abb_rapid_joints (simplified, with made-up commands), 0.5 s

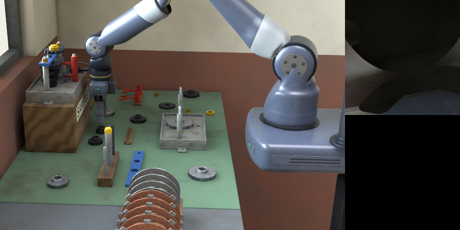R joints 14 59 66 0 55 -13, 601 -131 53, 0 0 -100, -1 -100 0, 43. Torso joints 575. Camera 368 1437 669, 1 -93 -36, -100 -2 2
MoveAbsJ [13.6,58.8,66.0,-0.2,54.8,-12.6], v10, fine, tool0;
g_MoveTo 43.0;
Set_torso [574.8];

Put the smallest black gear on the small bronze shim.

MoveAbsJ [13.6,60.3,65.4,-0.3,54.2,-10.0], v30, fine, tool0;
g_MoveTo 35.5;
